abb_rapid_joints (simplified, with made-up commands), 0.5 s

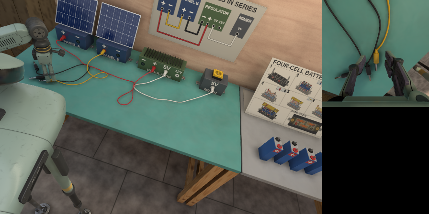R joints -80 112 60 122 55 102 17, 551 61 1010, 0 -1 -100, -93 -36 0, 52. Torso joints 594. Base. Camera -163 -396 1761, 64 -12 -76, 7 -98 21
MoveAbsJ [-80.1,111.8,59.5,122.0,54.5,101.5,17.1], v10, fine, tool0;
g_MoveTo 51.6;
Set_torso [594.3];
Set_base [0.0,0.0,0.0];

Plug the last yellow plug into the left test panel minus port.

MoveAbsJ [-80.5,110.3,62.1,125.4,56.8,99.3,15.5], v60, fine, tool0;
g_MoveTo 23.0;
